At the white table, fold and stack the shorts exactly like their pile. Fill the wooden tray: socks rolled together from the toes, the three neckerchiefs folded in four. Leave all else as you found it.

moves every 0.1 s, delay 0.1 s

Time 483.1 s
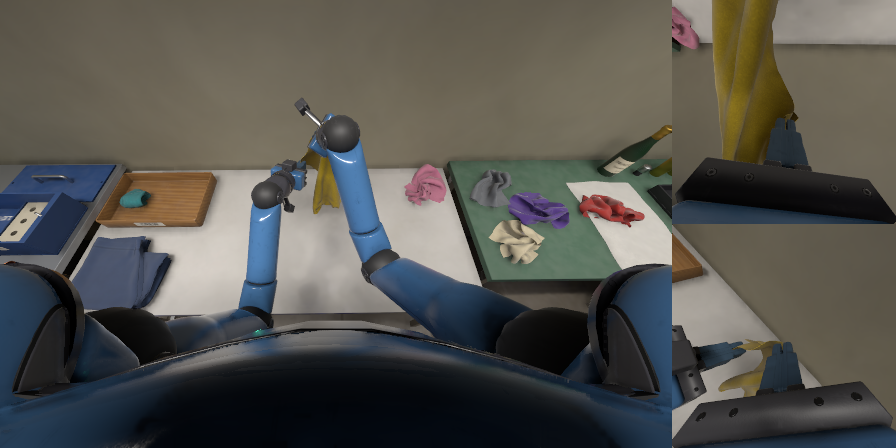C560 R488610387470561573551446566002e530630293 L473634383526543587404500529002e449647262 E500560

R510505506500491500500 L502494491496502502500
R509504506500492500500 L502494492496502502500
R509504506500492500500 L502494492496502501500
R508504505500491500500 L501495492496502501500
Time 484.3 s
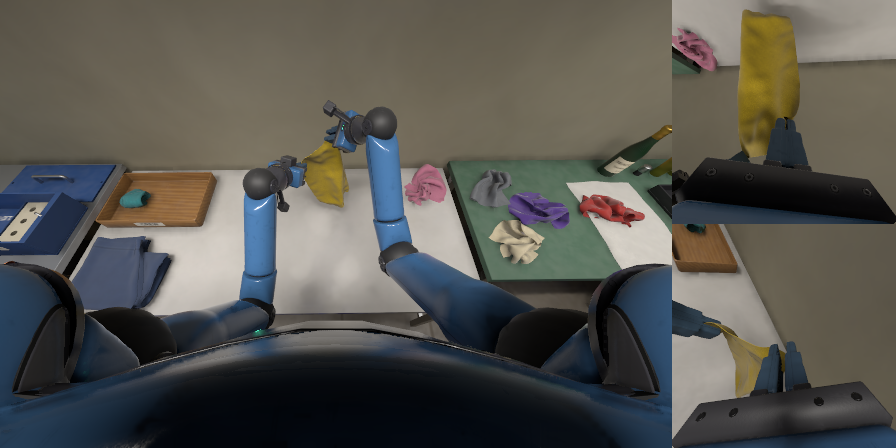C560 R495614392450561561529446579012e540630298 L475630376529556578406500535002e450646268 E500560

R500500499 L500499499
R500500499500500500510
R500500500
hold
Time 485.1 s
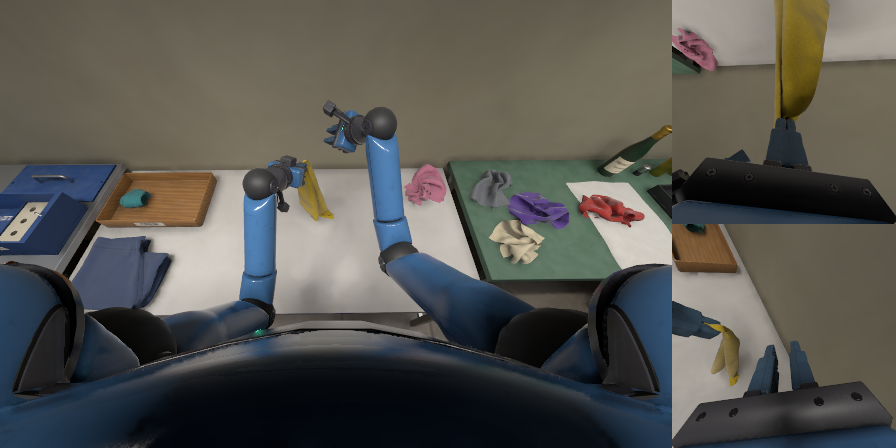C560 R495614392450561561529446579020e540630298 L475630376529556578406500535002e450646268 E500560

hold
R501500500501499500500
R502499500503495497500 L500498500498498499500
R505499499506491494505 L500497500497495497500
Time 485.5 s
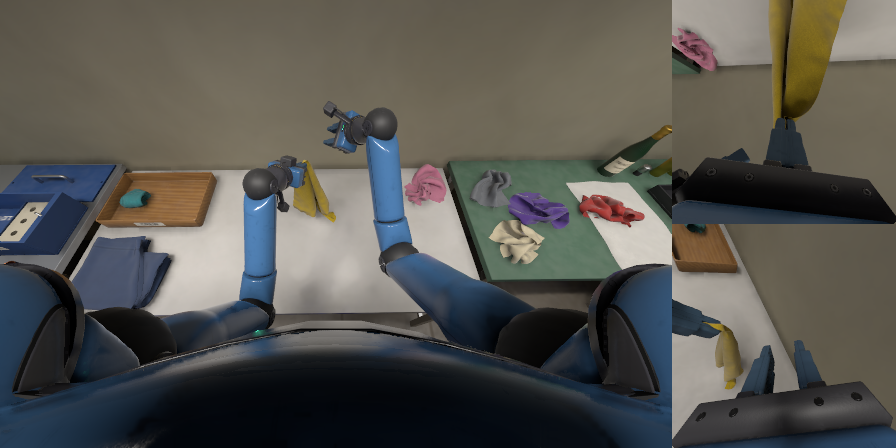C560 R495614392449561560525444579030e541630298 L475630376529556577406501534002e450646269 E500560

R509499498507490492500 L501495501497495496500
R513499498508489492500 L501493501496495496500
R516499498508489493500 L500490501496495496500
R519500497507489493505 L501489502497495497500
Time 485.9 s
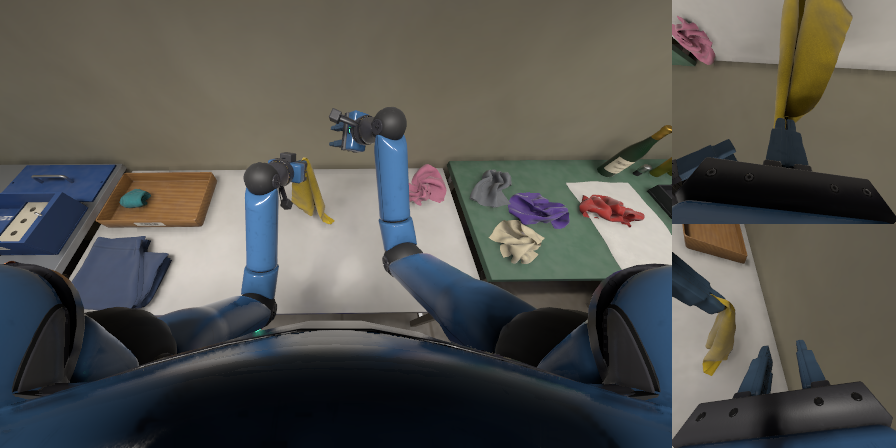C560 R500614391446560559506433574035e544631297 L475627377526559576404508526002e451645272 E500560

R522499496507489492500 L501488502497495497500
R523498496507489492500 L501487502496495496500
R523498496507489493500 L501486502496495496500
R522499495508489493505 L501486503496495497500
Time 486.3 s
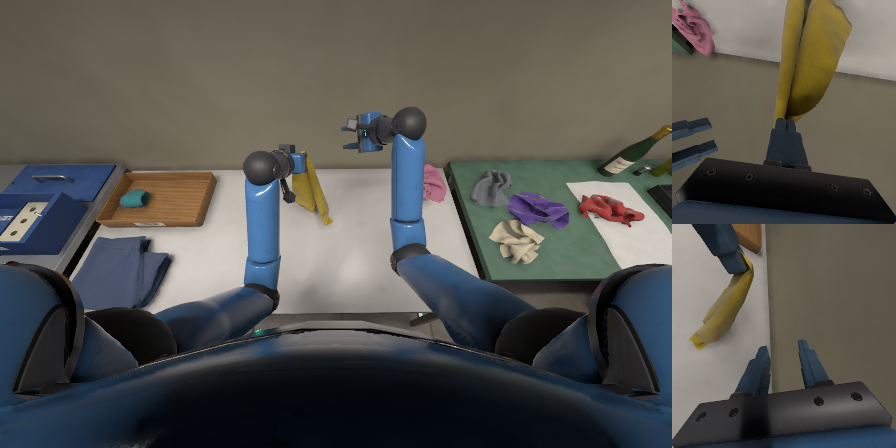C560 R510613389443560556486426565040e549631297 L475621378523562575403515518002e452642279 E500560

R522499495508489492500 L501486503497495497500
R521499495507489492500 L501487502497495496500
R519499495507489493500 L500488501496495496500
R516499495507489493505 L500488501496495496500
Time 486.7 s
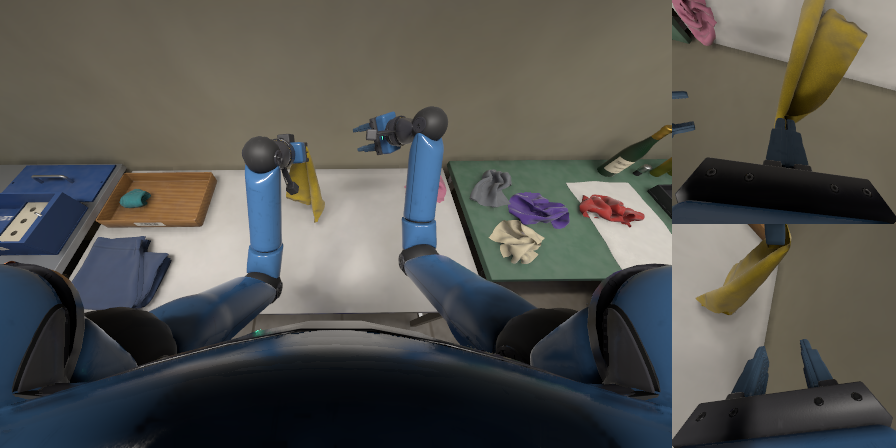C560 R519613387441560553467421552045e554632297 L475616379521565573403521510002e454639285 E500560

R513499495507489492500 L501490501497495496500
R509499495508490492500 L502492501497495496500
R506500495508492494500 L502493500496494494500
R504502494508494495500 L501493500496493491500
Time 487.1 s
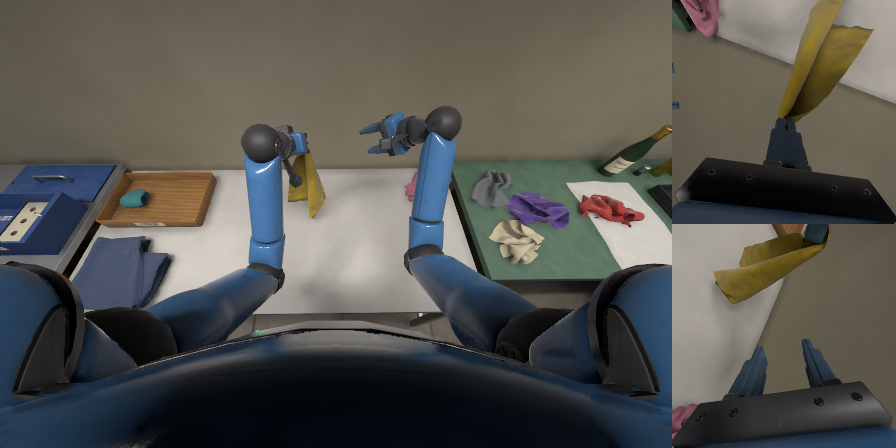C560 R524613385440561552452421537050e557632297 L476612379520567572404528501002e455636290 E500560

R503504493508495495500 L502494499495492490500
R503505492509495495503 L502494499495491489500
R504507492509495496500 L503494500496491489500
R504509492509495496504 L503495500496491490500
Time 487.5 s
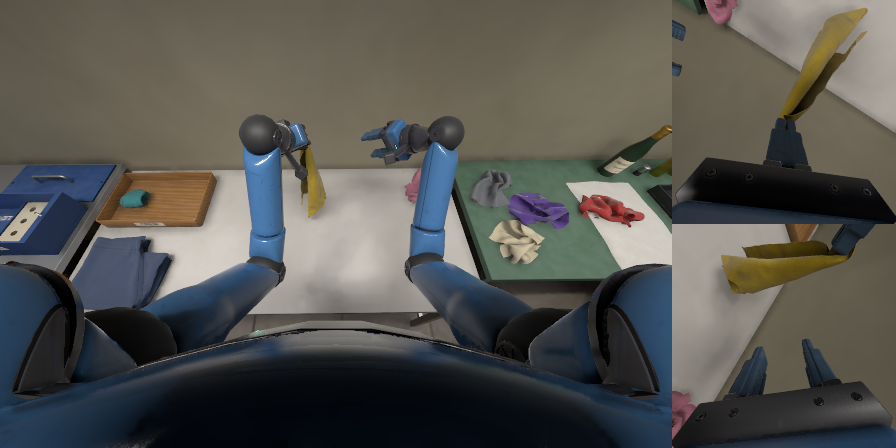C560 R526615382440558555444420522053e558635291 L477609379522569570411543486002e456634293 E500560

R503511491508495495500 L504494499496492490500
R502512490508496495500 L504494499496492490500
R502514490509496495500 L504494499496491489500
R502515490509495496500 L505494499496491489500
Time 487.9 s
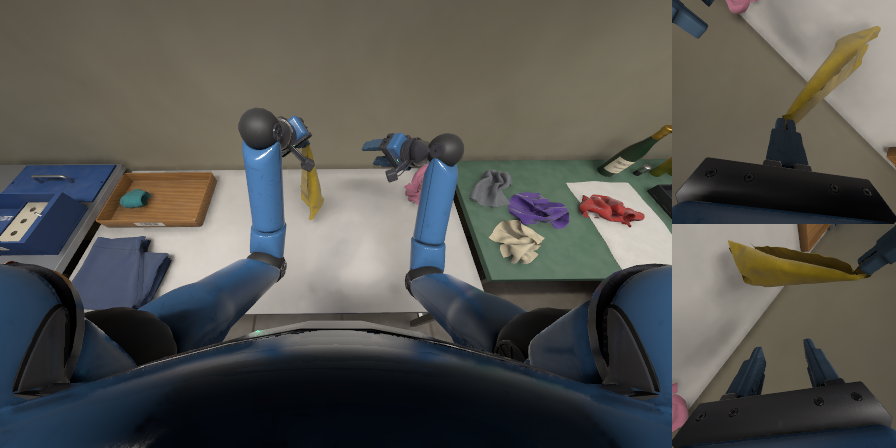C560 R527621378440555558437423507054e557640283 L479607379523569568421555472002e457633295 E500560

R503516489508495496503 L505494499496492490500
R503517488508495495500 L505495500495492490500
R503518488509495495500 L506495500495491489500
R502519489509495496500 L506495500496491489500
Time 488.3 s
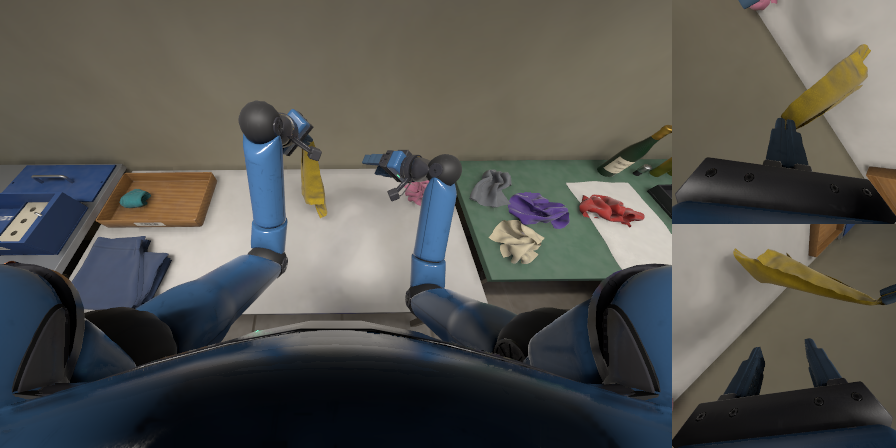C560 R528628373439551561431428492057e557644273 L481605379526570566435564458002e458631298 E500560

R502520488509495496500 L505495499496492490500
R502520488509495495500 L505495499496492490500
R502520488508495495503 L506495499496491489500
R502521488508495495500 L506496499496491489500
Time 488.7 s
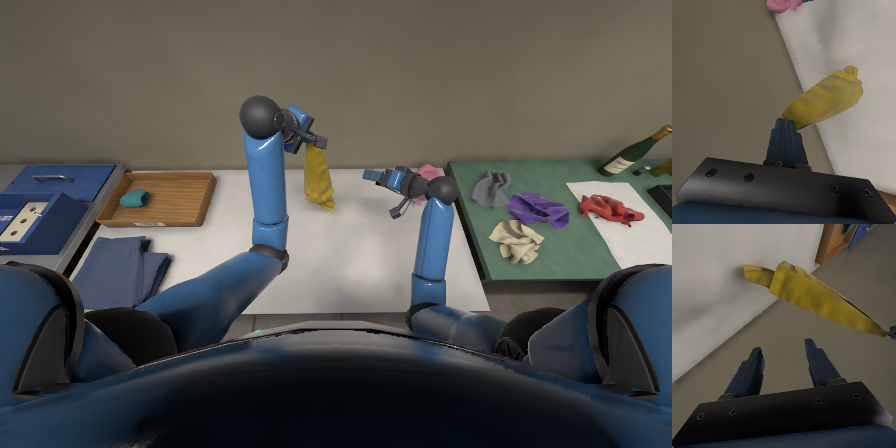C560 R529637368438547562428435477057e557648262 L484603379528570566453570446002e458630299 E500560

R502522488509495496500 L506496499495492490500
R502521488509496496504 L506496499495492490500
R501521488508496495500 L506495500496491489500
R501521488508495495500 L506496500496491489500
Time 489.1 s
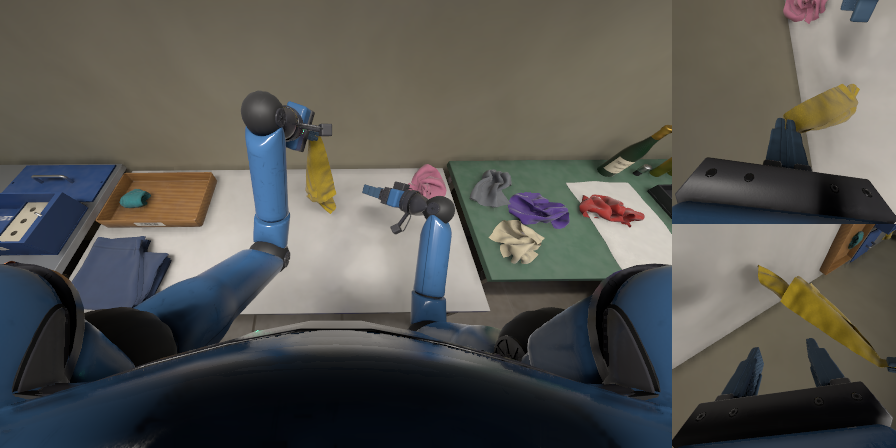C560 R530646363437544564425444464061e556649251 L486601379531570565472572436002e459628300 E500560

R502521488509495496500 L506496499496492490500
R502520489509495496500 L506496499496492490500
R501520489509495495503 L505496499496491489500
R501519490509495495500 L505497499496491489500
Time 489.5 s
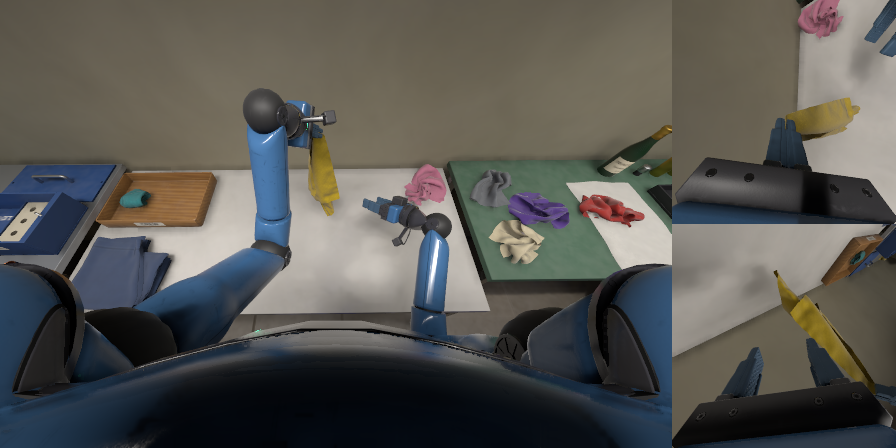C560 R530656358434539565425455451064e554650243 L489600378534569564492570429002e460628301 E500560

R501518490508495495500 L505497499496491490500
R501517491508495495500 L504497500496492490500
R501517491508495496500 L504497500496492490500
R501516492509496496503 L504497500495491489500
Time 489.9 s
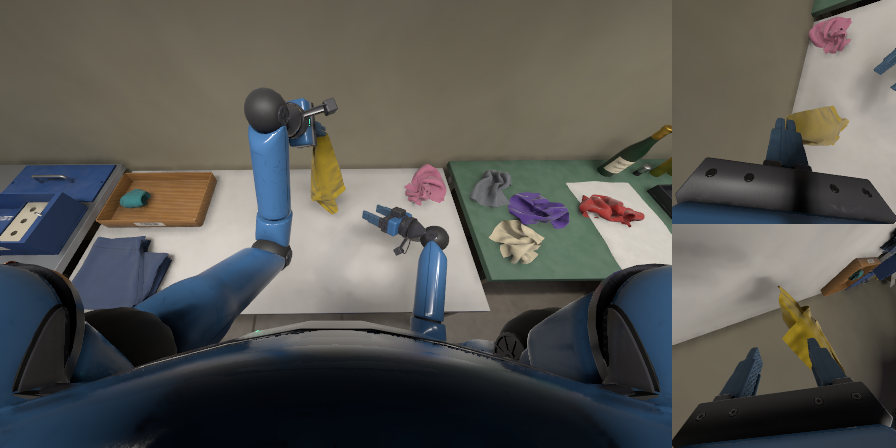C560 R531663354432536564427467440064e553649239 L491599378536568564512565425002e460628301 E500560

R501514493509496495500 L504497499495491489500
R500513493508495495500 L503498499496492490500
R500511494509495495500 L503499499496492490500
R501510495509495495500 L503499500496491489500
